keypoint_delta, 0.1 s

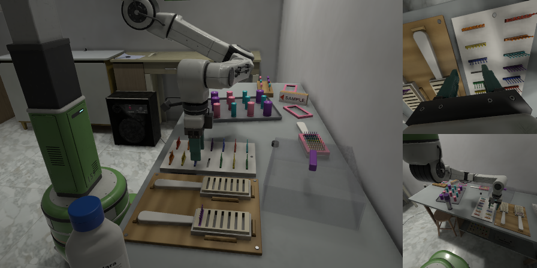R -24 398 688, 0 100 0, 15 0 99, 54. Base. Camera 1314, -1 45 89, 100 3 0

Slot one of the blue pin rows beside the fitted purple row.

R499516522499501502499500502
